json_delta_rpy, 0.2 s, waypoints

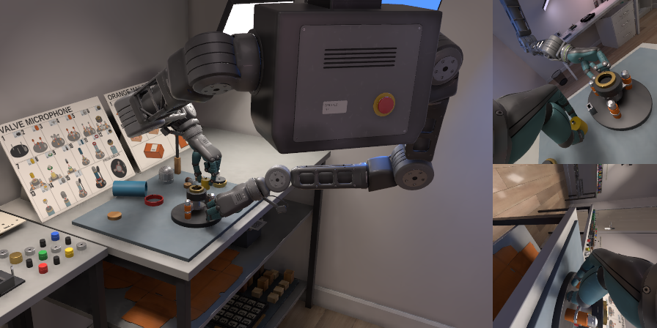R 357 167 37, 67 40 -62, -50 86 2, 5, tips 14 33 124, 15 61 126, 6 44 74, -10 40 66. L 513 152 82, 1 0 -100, 73 68 1, 12, tips 16 -27 124, 15 -65 125, 7 -44 68, -10 -40 60. Base. Camera -975 498 738, 89 -28 -37, -29 -96 3

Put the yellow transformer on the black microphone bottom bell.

{"right": {"position": {"x": -2.0, "y": -2.8, "z": -12.9}, "rotation": {"roll": -1.5, "pitch": 1.3, "yaw": -0.1}, "grip": 0.08, "thumb": {"thumb_x": 6.0, "thumb_y": 0.0, "thumb_z": 0.0}, "index": {"index_x": 1.0, "index_y": 1.8, "index_z": 0.6}, "middle": {"middle_x": -0.1, "middle_y": -0.1, "middle_z": -0.7}, "ring": {"ring_x": 0.0, "ring_y": 0.0, "ring_z": 0.1}}, "left": {"position": {"x": -15.3, "y": 7.5, "z": 50.0}, "rotation": {"roll": -0.2, "pitch": 0.5, "yaw": -5.0}, "grip": 0.00, "thumb": {"thumb_x": 0.8, "thumb_y": -12.7, "thumb_z": -3.5}, "index": {"index_x": 2.0, "index_y": 13.5, "index_z": -3.8}, "middle": {"middle_x": 0.0, "middle_y": 0.0, "middle_z": -3.0}, "ring": {"ring_x": 0.0, "ring_y": -1.0, "ring_z": -3.0}}, "base": {"forward": -0.2, "left": 0.2, "turn_left": 0.0}}
